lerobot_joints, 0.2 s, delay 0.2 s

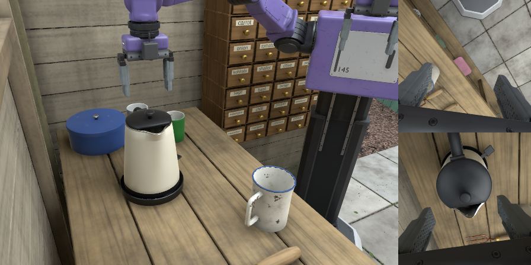R joints 134 27 -11 45 138 101 79, 574 -537 1105, 0 0 -100, -70 72 0, 94. L joints 152 6 69 91 3 -102 100, 355 -55 1204, 0 0 -100, 0 100 0, 94. Torso joints 750. Camera 1189 -200 1360, -83 -27 -48, -33 95 3
{"right_j1.pos": 133.7, "right_j2.pos": 27.1, "right_j3.pos": -10.6, "right_j4.pos": 45.1, "right_j5.pos": 138.5, "right_j6.pos": 100.7, "right_j7.pos": 78.7, "right_grip.pos": 100, "left_j1.pos": 151.6, "left_j2.pos": 6.5, "left_j3.pos": 68.6, "left_j4.pos": 90.6, "left_j5.pos": 3.1, "left_j6.pos": -102.3, "left_j7.pos": 100.3, "left_grip.pos": 100, "t1.pos": 750.3}

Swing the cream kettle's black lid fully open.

{"right_j1.pos": 133.1, "right_j2.pos": 27.7, "right_j3.pos": -9.8, "right_j4.pos": 47.5, "right_j5.pos": 139.3, "right_j6.pos": 96.7, "right_j7.pos": 81.1, "right_grip.pos": 41, "left_j1.pos": 151.6, "left_j2.pos": 6.4, "left_j3.pos": 68.6, "left_j4.pos": 90.5, "left_j5.pos": 3.1, "left_j6.pos": -102.4, "left_j7.pos": 100.2, "left_grip.pos": 100, "t1.pos": 750.2}
